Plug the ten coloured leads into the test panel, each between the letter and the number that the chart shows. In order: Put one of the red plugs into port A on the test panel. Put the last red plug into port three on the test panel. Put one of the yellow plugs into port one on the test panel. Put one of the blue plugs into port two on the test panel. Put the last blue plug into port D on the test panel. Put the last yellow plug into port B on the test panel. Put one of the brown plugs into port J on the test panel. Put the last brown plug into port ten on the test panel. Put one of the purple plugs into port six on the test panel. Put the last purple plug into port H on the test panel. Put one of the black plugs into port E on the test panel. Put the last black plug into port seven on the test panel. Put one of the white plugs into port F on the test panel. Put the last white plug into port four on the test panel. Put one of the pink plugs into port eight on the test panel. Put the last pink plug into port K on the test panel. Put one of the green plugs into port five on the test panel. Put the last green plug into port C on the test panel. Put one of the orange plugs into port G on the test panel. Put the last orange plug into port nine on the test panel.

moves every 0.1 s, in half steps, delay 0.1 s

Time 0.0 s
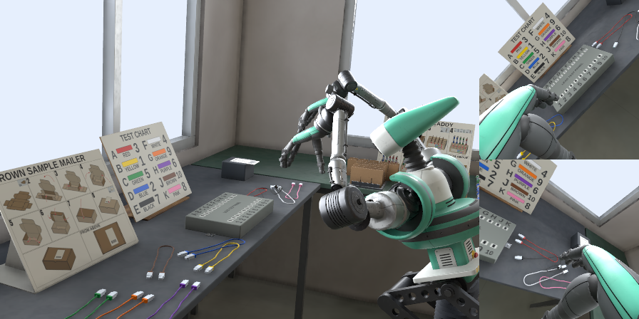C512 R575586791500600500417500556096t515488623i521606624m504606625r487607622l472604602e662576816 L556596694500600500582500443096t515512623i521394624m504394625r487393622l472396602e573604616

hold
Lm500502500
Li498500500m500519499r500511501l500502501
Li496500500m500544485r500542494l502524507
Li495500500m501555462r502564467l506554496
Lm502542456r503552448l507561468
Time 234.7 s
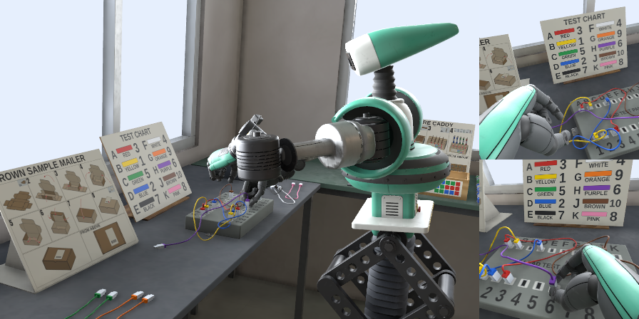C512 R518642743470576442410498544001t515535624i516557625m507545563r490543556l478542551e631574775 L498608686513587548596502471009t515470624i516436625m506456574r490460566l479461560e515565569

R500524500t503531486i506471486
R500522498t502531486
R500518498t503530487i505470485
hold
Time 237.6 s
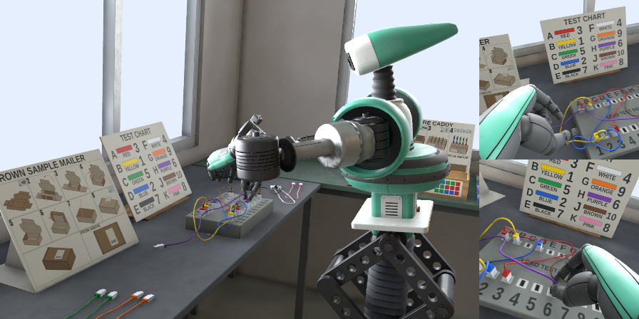C512 R517636742481591464410499544000t515539625i516556626m506543575r490540566l478540559e628575776 L497608686513587548596501471009t515470624i516436625m506456574r490460566l479461560e515565569

R500508500t500507499i501493498
R502512500i501495499
R502514500t501510496i502490497m500500499
R502518500t501517493i503483494m500500497r500500497l501500498
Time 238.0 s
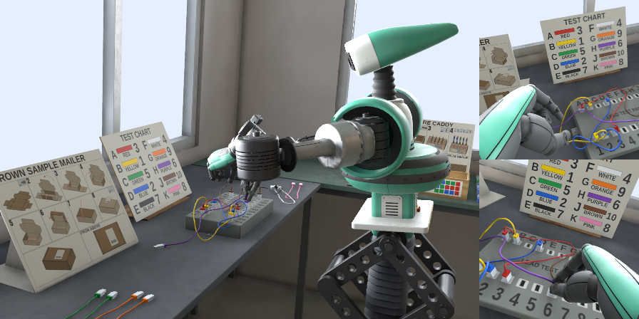C512 R517636742481591464410498544000t515540626i517553626m506543575r490540566l478540559e628575776 L497608686513587548596502471009t515470624i516436625m506456574r490460566l479461560e515565569

R502520502t502522491i504478491
R502518502m500500497r500500497l501500497
R502518502m500500497r500500497
Rt501520492m500500497l500500498
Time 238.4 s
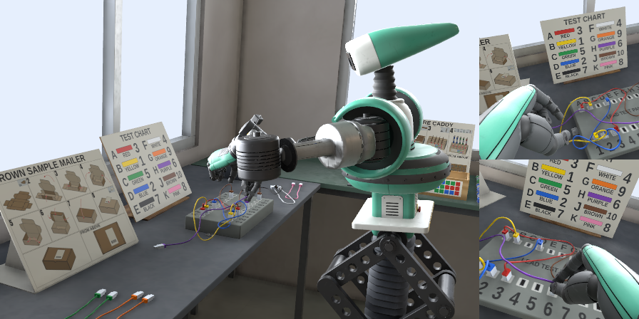C512 R517637742481591464410498543000t516542625i517552626m506544571r490540563l479540557e628575776 L498608686513587548596502471009t515470624i516436625m506456574r490460566l479461560e515565569

Rm500500497r500500497l500500498
R502516502
R500508500t500512495i502487495m500499500r499500500l501500500
R498500500t499498499i500501499m500500504r500500502l500500502
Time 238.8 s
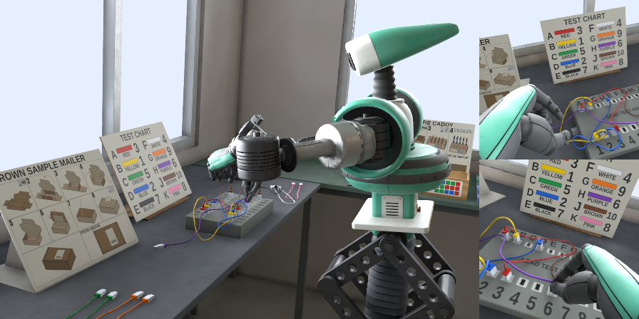C512 R517637741481591464410498543000t516542625i517552626m506544568r490540560l479540554e628575776 L498608686513587548596502471009t515470624i516436625m506456574r490460566l479461560e515565569

R498498500t499489500i499511500m500500506r500501505
Rt499487500i499513500
Rt499488500i499513500r500501503l500500502
R500496498t499495500i499505500r500500502
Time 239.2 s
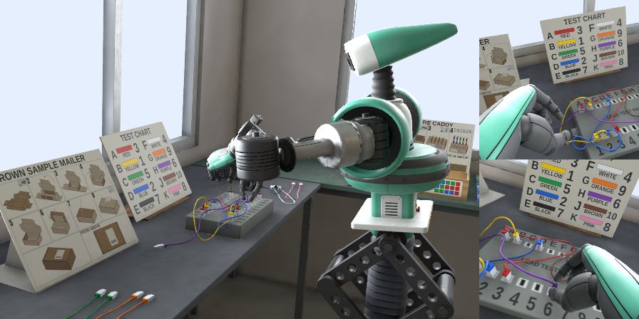C512 R517637742482591464410499544005t515532624i516562626m507543574r490541564l479540556e628575776 L497608686513587548596501471009t515470624i516436625m506456574r490460566l479461560e515565569

R502478502t500499500l500500502
R505454509t500501500i500499500
R506430513i500499500l500500501
R508418513
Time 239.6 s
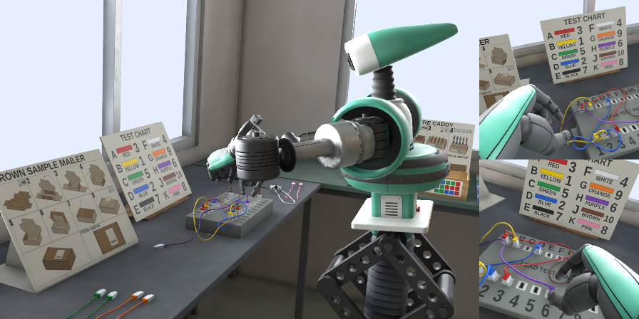C512 R518631743481591464410499544010t515529624i515565625m507543574r490541566l478540559e629573776 L497608686513587548596501471009t515470624i516436625m506456574r490460566l479461560e515565569

R505426509
R503446504l501499501
R500472500
hold
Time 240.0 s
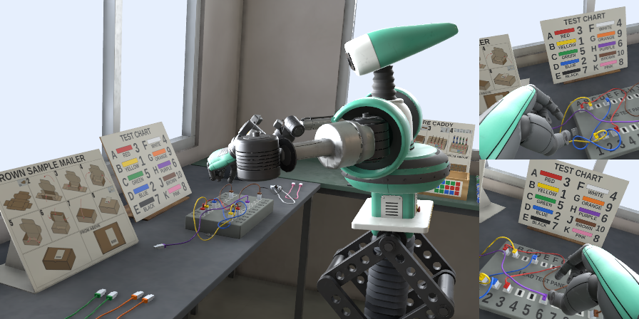C512 R519618744481592464410499544009t515529624i515564625m507543574r490541566l479539559e631567777 L497608686513587548596501471009t515470624i516436625m506456574r490460566l479461560e515565569

hold
hold
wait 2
B500497500
B500487500
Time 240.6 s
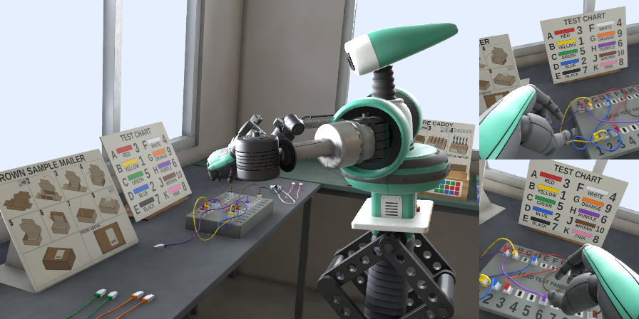C512 R518617744481591464410499544009t515529624i515564625m507543574r490541566l479539560e631567777 L497608686513587548596501471009t515470624i516436625m506456574r490460566l479461560e515565569

B500473500
B501461499
B501453499
B501451499
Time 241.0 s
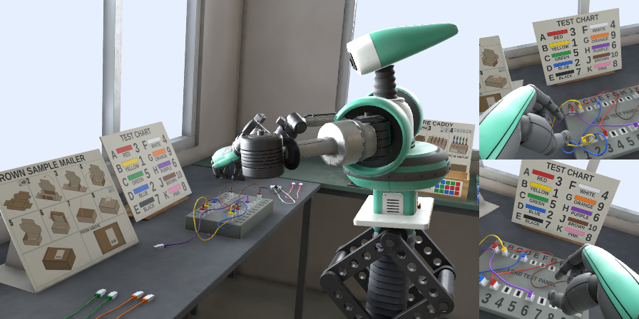C512 R522617755481592464410499544009t515529624i515564625m507543574r490541566l479539560e635567785 L501608697513587548596502471009t515470624i516436625m506456574r490460566l479461560e518565578

B501454499
B501462499
B500474500
B500488500
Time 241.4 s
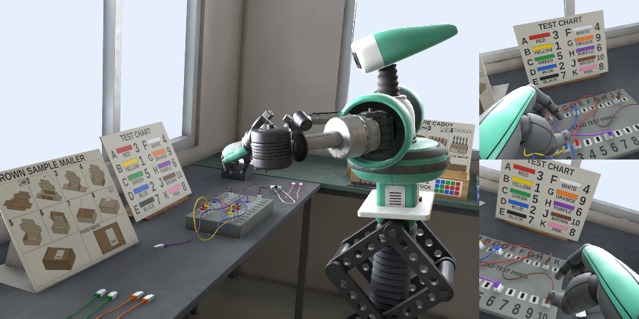C512 R529617773481591464410499544009t515529624i515564625m507543574r490541566l479539560e641567803 L507608715513587548596501471009t515470624i516436625m506456574r490460566l479461560e524565596

hold
hold
R499498496
hold
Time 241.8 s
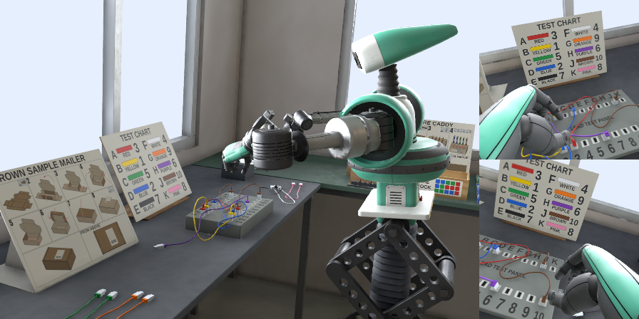C512 R529617773481592464410499544009t515529624i515564625m507543574r490541566l479539560e642567806 L508608715514587548596501471009t515470624i516436625m506456574r490460566l479461560e525565599

hold
R497494512498492500500 L491504493492504503500
R489486523498482500500 L476510479483506508500
R478478544496468500500 L460518467472512515500
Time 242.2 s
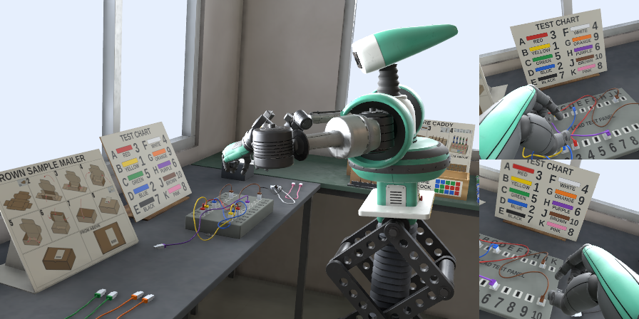C512 R529617774482591463409499542009t515529624i515564625m507543574r490541566l479539560e642566806 L507608715513588546595502470009t515470624i516436625m506456574r490460566l479461560e525565599

R472474561496458500500 L449528459461516519500
R467472572494448501500 L440538450451520522500
R464472578492442501500 L432544445446522528500e493480511
R462478576492438501500 L429546441446522532500
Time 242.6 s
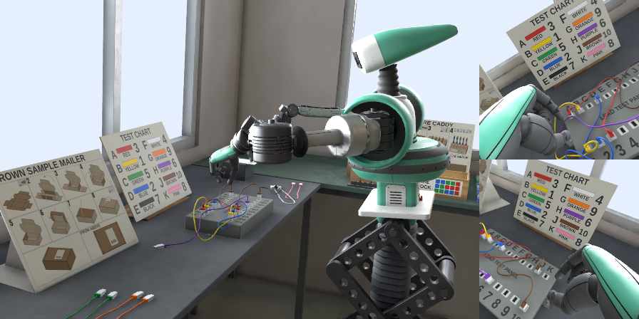C512 R523612787496590456401501511009t515529624i515564625m507543574r490541566l479539560e636570806 L496616704504599516590504457009t515470624i516436625m506456574r490460566l479461560e525562599

R465484570492438501500 L429548439447522534500
R470488561494444501500 L431548439449522536500
R476492549494452501500 L431550439451522538500
R483496538498464502500 L433550439453522540500e500508504
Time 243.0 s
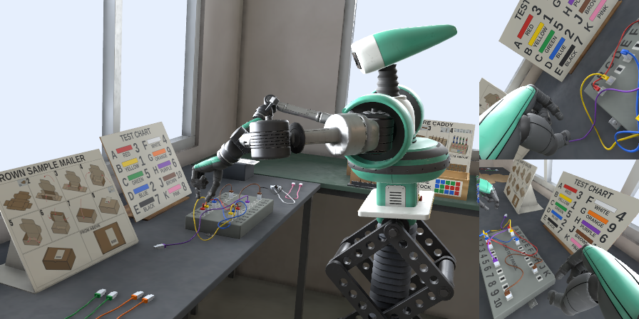C512 R517608799512587453403500474009t515529624i515564625m507543574r490541566l479539560e613577802 L482624692483597485582505443009t515470624i516436625m506456574r490460566l479461560e523561601

R489498525500476500500 L433552437454522543500e500510504
R496498514 L435550438458522543500e502514500
R501502504500496498500 L439552440460522543500e502522500
R502500502 L448550449467518538500e502524502
